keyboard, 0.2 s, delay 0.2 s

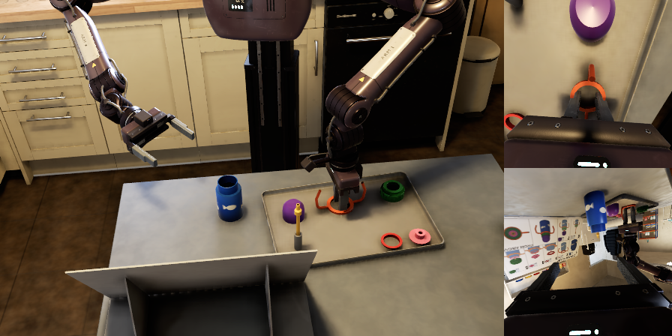R -236 807 1074, 73 13 -67, 68 -7 73, 110. L 166 956 1020, 0 100 0, -20 0 98, 27. Base. Camera 974, -3 63 77, 100 5 0

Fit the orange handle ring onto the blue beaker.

R> d16 r7 w1 k2 q1 l1 L> z3
